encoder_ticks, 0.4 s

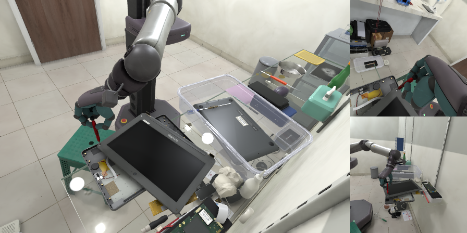R joints 36 77 -33 22 -8 82 102, 506 -564 98, 5 -13 -99, -78 -62 4, 1, tips 18 35 106, 19 55 108, 7 45 63, -11 44 56, -22 42 51. Torso joints 692. Camera 878 -664 503, -48 53 -70, 65 75 12
2453,2921,1676,2302,1956,2984,3204,1,18,35,106,19,55,108,7,45,63,-11,44,56,-22,42,51,692

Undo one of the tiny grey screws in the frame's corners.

2456,2927,1676,2289,1957,2994,3206,0,19,40,104,20,50,105,7,45,63,-11,44,56,-22,42,51,692
